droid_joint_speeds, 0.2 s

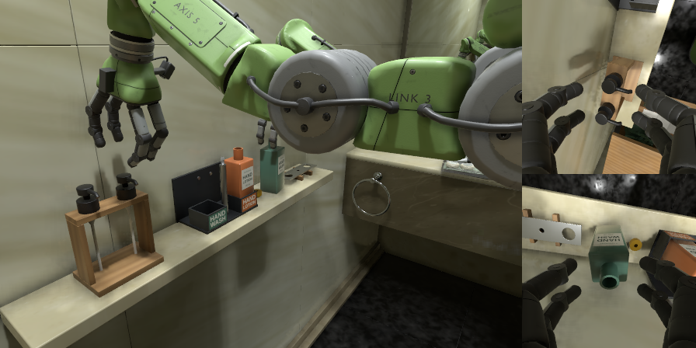R joints 3 9 48 64 57 -140 -48, 599 -209 154, 20 4 -98, -19 98 1, 71, tips 18 -44 147, 18 43 147, -18 43 147, -18 -43 147. L joints 4 -7 84 46 49 -132 53, 586 233 232, 31 2 -95, -94 -15 -31, 59, tips 18 37 146, 18 -38 147, -18 -37 147, -18 37 146. Torso joints 779. Base. Camera 67 532 386, 58 -74 -35, -79 -61 -1

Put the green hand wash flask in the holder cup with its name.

[-0.01, 0.09, -0.38, 0.03, -0.34, 0.47, -0.33, 0.49, 0.000, 0.013, -0.005, 0.000, -0.021, -0.005, 0.000, -0.021, -0.005, 0.000, 0.022, -0.005, 0.00, -0.01, 0.00, 0.00, 0.00, 0.00, 0.00, 0.53, 0.000, 0.000, 0.000, 0.000, 0.000, 0.000, 0.000, 0.000, 0.000, 0.000, 0.000, 0.000, 0.000, 0.000, 0.000, 0.00]
